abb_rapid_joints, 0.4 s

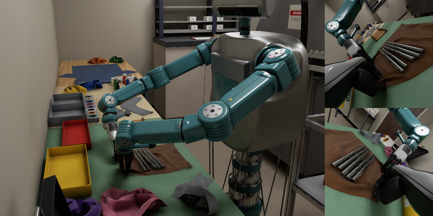R joints 69 11 -72 42 102 -64 -76, 559 -53 12, 0 4 -100, -2 100 4, 5, tips 16 40 121, 21 58 123, 4 62 124. L joints 66 19 -72 54 99 -61 -68, 547 74 12, 0 -4 -100, -3 100 -4, 4, tips 16 -40 121, 21 -56 123, 4 -61 123. Torso joints 341. Base. Camera 712 1114 589, -27 -91 -31, -96 28 0
T_ROB_R: MoveAbsJ [69.0,11.3,-72.3,41.7,102.4,-63.5,-75.7], vmax, fine, tool0;
T_ROB_R: g_MoveTo 4.9;
T_ROB_R: Set_thumb [16.3,40.1,121.2];
T_ROB_R: Set_index [21.1,58.0,123.2];
T_ROB_R: Set_middle [4.0,62.1,123.9];
T_ROB_L: MoveAbsJ [66.3,18.8,-71.6,54.0,99.2,-60.8,-68.0], vmax, fine, tool0;
T_ROB_L: g_MoveTo 3.7;
T_ROB_L: Set_thumb [16.0,-40.0,121.2];
T_ROB_L: Set_index [20.8,-56.4,122.9];
T_ROB_L: Set_middle [4.1,-60.8,123.2];
Set_torso [341.4];
Set_base [0.0,0.0,0.0];

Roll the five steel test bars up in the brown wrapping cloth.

T_ROB_R: MoveAbsJ [68.9,10.5,-72.3,40.6,102.3,-63.4,-76.0], vmax, fine, tool0;
T_ROB_R: g_MoveTo 0.0;
T_ROB_R: Set_thumb [16.4,44.0,120.8];
T_ROB_R: Set_index [21.1,53.8,123.2];
T_ROB_R: Set_middle [4.0,58.0,123.8];
T_ROB_L: MoveAbsJ [66.3,18.1,-71.7,53.1,99.1,-60.7,-68.2], vmax, fine, tool0;
T_ROB_L: g_MoveTo 0.2;
T_ROB_L: Set_thumb [16.0,-43.7,120.9];
T_ROB_L: Set_index [20.8,-54.1,122.9];
T_ROB_L: Set_middle [4.1,-57.9,123.8];
Set_base [0.1,-0.1,0.0];
